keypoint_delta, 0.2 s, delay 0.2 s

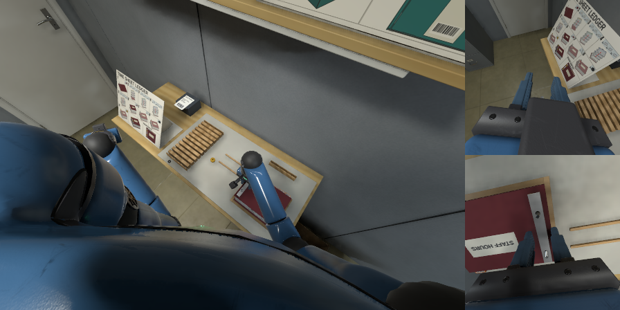R 69 780 300, 0 100 0, -78 0 63, 32. L -484 538 411, -51 58 64, 85 21 48, 36. Base. Head 17 60. Camera 887, 0 86 50, 100 0 0

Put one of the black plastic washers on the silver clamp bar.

R510472524502501503497501497 L500500500 B500500500
